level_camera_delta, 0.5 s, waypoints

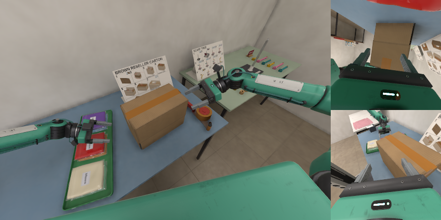R 117 391 408, -89 42 -18, -20 0 98, 90. L -296 552 329, 89 42 18, -19 0 98, 90. Base. Head -11 49. Camera 699, 0 75 66, 100 0 0

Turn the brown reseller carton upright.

R501500501 L501500500 B551367625
